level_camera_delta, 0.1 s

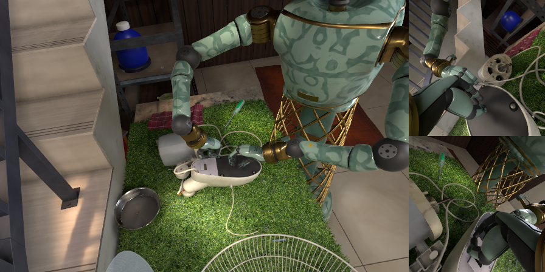R -45 632 525, -16 99 -2, 95 16 27, 0, tips 16 31 91, 16 43 92, 5 37 54. L 45 639 504, -44 89 8, 86 45 -26, 8, tips 13 -30 104, 17 -50 105, 3 -50 105. Camera 740, -7 71 71, 100 10 0

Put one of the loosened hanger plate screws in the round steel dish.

R500500500500500500501t500504498i500497498m500500500 L500505500500500500514t501514502i500500500m500500500
